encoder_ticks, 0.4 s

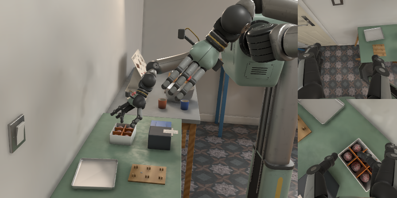R joints 17 56 -37 104 -47 -20 144, 524 -236 113, 41 40 -82, 72 -69 2, 50, tips 0 -34 145, 23 94 136, 0 34 146, -23 96 134. L joints 68 121 -41 143 -64 14 -157, 379 436 496, 60 -5 -80, -22 -97 -11, 126, tips 0 76 145, 23 -74 147, 0 -74 147, -23 -74 147. Torso joints 931. Base. Camera 492 1367 754, -4 -95 -31, -100 3 5
2243,2683,1626,3236,1515,1819,3689,50,0,-34,145,23,94,136,0,34,146,-23,96,134,2823,3429,1586,3670,1320,2206,261,126,0,76,145,23,-74,147,0,-74,147,-23,-74,147,931,0,0,2048

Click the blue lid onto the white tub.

2245,2686,1629,3242,1509,1820,3695,55,0,-37,145,23,102,130,0,35,146,-23,102,130,2823,3429,1586,3670,1320,2206,261,126,0,76,145,23,-74,147,0,-74,147,-23,-74,147,931,0,0,2048
